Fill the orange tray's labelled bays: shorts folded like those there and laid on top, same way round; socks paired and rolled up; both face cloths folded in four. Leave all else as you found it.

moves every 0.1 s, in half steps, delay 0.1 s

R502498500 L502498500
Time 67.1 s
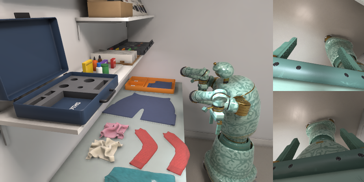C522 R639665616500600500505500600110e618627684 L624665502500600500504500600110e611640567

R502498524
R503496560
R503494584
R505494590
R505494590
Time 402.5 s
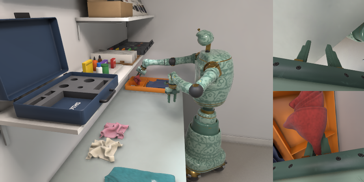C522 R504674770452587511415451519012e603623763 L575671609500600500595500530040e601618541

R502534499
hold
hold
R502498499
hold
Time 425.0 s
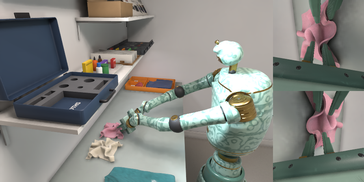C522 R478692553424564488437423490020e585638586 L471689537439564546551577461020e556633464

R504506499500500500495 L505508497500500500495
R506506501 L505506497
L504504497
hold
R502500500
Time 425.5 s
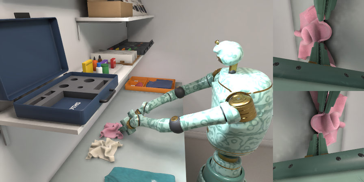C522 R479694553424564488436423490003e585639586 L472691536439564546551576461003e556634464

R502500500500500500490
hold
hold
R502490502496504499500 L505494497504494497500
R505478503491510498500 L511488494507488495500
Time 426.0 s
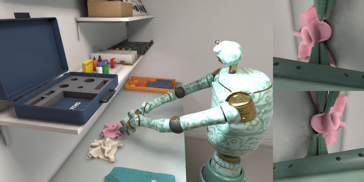C522 R479694553425564488436424490003e585639586 L472691536439564546552576461003e556634464

R507474505489512498500 L513484493509486494500
R507476505487512498500 L513484493509486494500
R507476503487512498500 L511486494509486494500
R505476503487514498500 L511486492509484494500
R507474505489512498500 L513486493509484492500
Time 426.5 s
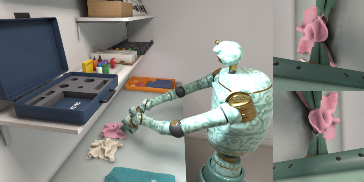C522 R481688554424564489435424506003e587640589 L474687534437564543560576475003e556636457

R511472504491510498500 L513484493507486495500
R517472503495508497500 L515478493503488495500
R523472502501508496500 L518474490499490496500
R525470501503506495500 L522472489497492496500
R526470499503504495500 L524470489495494497500e494490479
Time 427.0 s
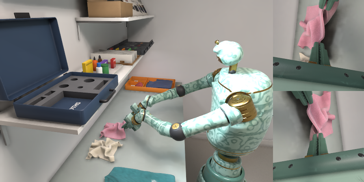C522 R485680555425566494433427514003e589640594 L479681532435566538566574485003e556637451

R527470501505504495500 L524468489495496495500
R525470501505506493500 L524468489493496495500
R525468501503506493500 L524468489493496497500
R527468501503506495500 L524468489493494497500
R529472500505504495500 L524468489493494497500
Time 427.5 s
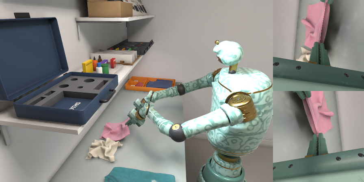C522 R492672555429570499431429515003e590638598 L486672529435570531569571485003e554634446

R529472500505504495500 L526470487493496495500
R529474500503504495500 L528474486495496495500
R531476500503504495500 L530474486495496497500
R533476500503504495500 L531474490495496497500
R533476500503504495500 L530474488495496497500
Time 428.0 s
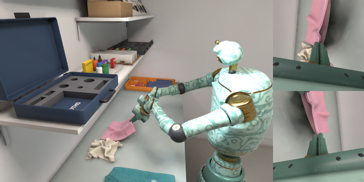C522 R499665554431572502429432515003e591637600 L493666526436572527571569484003e554633444

R533478500503504495500 L530476488495496497500
R533478500503504495500 L530476486493496497500
R533478502503504495500 L530476486493496497500
R531476504503504495500 L530476486493496497500
R531476502505504495500 L529476484493496497500
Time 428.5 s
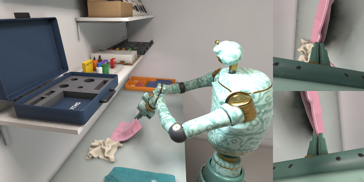C522 R509659552434575504427434516003e591636602 L502658524438575524573566484003e553631441

R529478502505504495500e495484507 L527478484493496497500
R519486504 L516486487
L504496491
hold
hold
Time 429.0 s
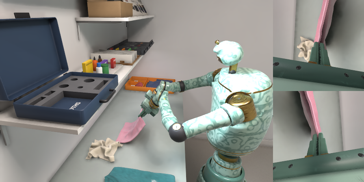C522 R513656551435576506425435516003e591634603 L507655522439576522574565483003e552630440

hold
hold
hold
hold
hold
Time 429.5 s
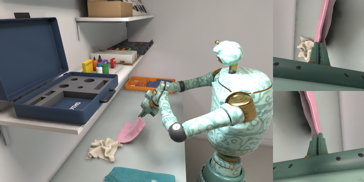C522 R513656551435576506425435516003e591634603 L507655522439576522574565483003e552630440

hold
hold
hold
hold
hold
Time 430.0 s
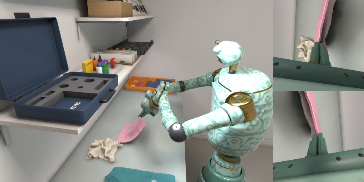C522 R513656551435576506425435516003e591634603 L507655522439576522574565483003e552630440

hold
R503496505 L501498496496498499500
R507494503504504497500 L504496497
R509492502 L505494497495496497500
R508492500502502498500 L508494498
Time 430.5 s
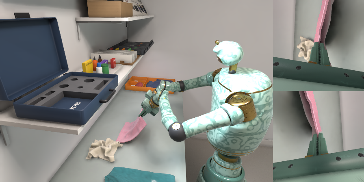C522 R514655551436577507425436516003e591634603 L507655523439577521575564483003e552629441

R508492498502502498500 L508492500
R508492498502502498500 L508494500498498498500
R505494497502502498500
L502498500
hold
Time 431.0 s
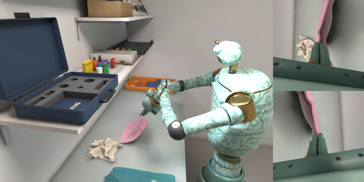C522 R515653550437577508424437517003e589633602 L509653523440578519576563483003e552628442

hold
hold
hold
B494500500
B482500500
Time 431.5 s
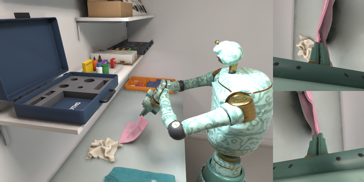C522 R515654550438578508424437517003e590633602 L509654523440578519576562483003e553628442

B468499500
B456499500
B447499500
B442499500
B439499500
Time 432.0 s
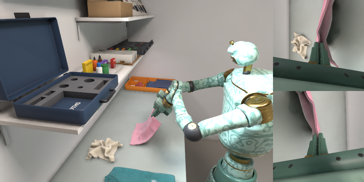C522 R540653546437578508424437517003e614633598 L533653518440578519576563483003e576628438

B439499500
B443499500
B451499500
B463499500
B476500500
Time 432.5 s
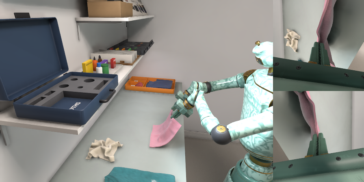C522 R566653541437577508424437517003e638633593 L560653513440578519576563483003e600628433

B489500500
hold
hold
hold
hold
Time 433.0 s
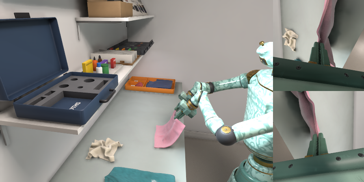C522 R569653540437578508424437517003e644633592 L563653512440578519576563483003e606628432

hold
hold
hold
R516484497500500498500 L516484497500500498500
R527468495 L527468495
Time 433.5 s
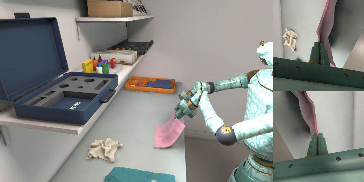C522 R570653540438578508424437517003e644633592 L564653512440578519576562483003e606628432

R533462493499500496500 L533460493499500496500
R533462493499500494500 L533464493
R533464493 L531464494499500496500
R533464493499500496500 L533464493499500494500
R535470493499500494500 L535466493
